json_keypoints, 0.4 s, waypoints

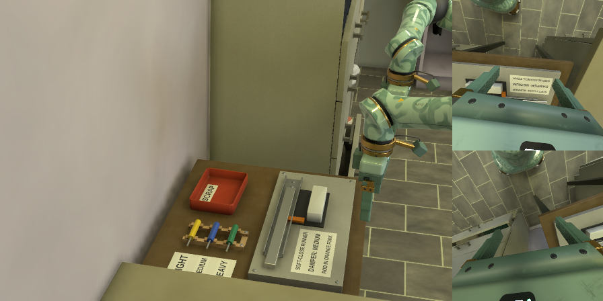R 412 4 149, 0 0 -100, 0 100 0, 110. L 400 406 153, 0 0 -100, 0 100 0, 110. Base. Camera 234 1799 981, 30 -84 -46, -94 -34 2
{"right": {"points": [411.8, 4.4, 269.0, 411.6, -60.6, 149.0, 411.7, 69.4, 149.0]}, "left": {"points": [400.3, 406.1, 272.6, 400.3, 471.1, 152.6, 400.5, 341.1, 152.6]}, "base": [0.0, 0.0, 0.000]}

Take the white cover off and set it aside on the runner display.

{"right": {"points": [412.3, 4.6, 268.6, 412.2, -60.4, 148.6, 412.2, 69.6, 148.6]}, "left": {"points": [400.7, 406.1, 273.0, 400.7, 471.1, 153.0, 400.8, 341.1, 153.0]}, "base": [2.6, 4.2, -0.021]}
